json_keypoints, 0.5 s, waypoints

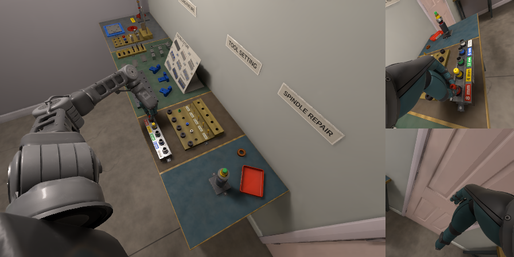R 344 -400 484, 0 0 -100, 100 0 0, 96, tips 15 -12 123, 21 106 124, 4 106 125, -13 107 122. L 251 666 70, -3 -5 -100, -49 87 -2, 5, tips 16 -35 124, 23 -60 126, 6 -50 124, -10 -43 56. Base. Head 63 56. Camera 192 64 784, 25 50 -83, 89 -45 0
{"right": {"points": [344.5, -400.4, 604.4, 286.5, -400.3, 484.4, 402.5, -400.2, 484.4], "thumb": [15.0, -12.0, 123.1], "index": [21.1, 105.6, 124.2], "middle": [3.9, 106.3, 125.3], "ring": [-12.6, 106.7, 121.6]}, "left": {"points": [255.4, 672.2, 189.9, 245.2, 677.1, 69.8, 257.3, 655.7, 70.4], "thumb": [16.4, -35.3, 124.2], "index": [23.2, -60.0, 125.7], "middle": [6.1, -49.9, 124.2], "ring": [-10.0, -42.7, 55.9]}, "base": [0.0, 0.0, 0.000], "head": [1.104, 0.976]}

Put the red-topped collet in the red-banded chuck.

{"right": {"points": [344.6, -400.4, 604.7, 286.5, -400.4, 484.8, 402.5, -400.3, 484.6]}, "left": {"points": [255.7, 671.9, 195.8, 242.5, 681.5, 75.6, 260.7, 650.7, 76.5], "thumb": [16.1, -27.5, 124.3], "index": [23.4, -67.8, 125.9], "middle": [6.0, -60.0, 124.4], "ring": [-10.0, -42.2, 56.9]}}
